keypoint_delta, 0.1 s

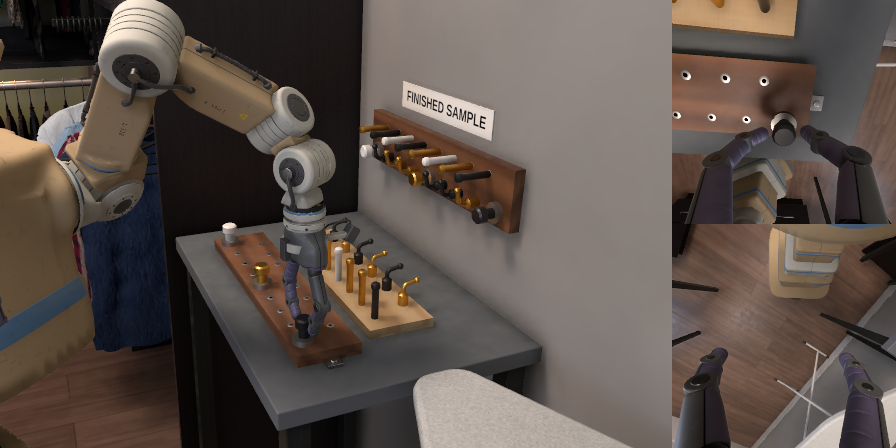R -361 318 514, 0 100 0, 59 0 81, 126, tips 0 -74 146, 0 74 147. L -40 503 903, 0 100 0, 51 0 -86, 36, tips 0 27 146, 0 -26 146. Base. Camera 1423, 0 36 93, 100 -1 0

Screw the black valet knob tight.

R500500500500500500499500500 L500501499520499520482499484i500500500 B500500500
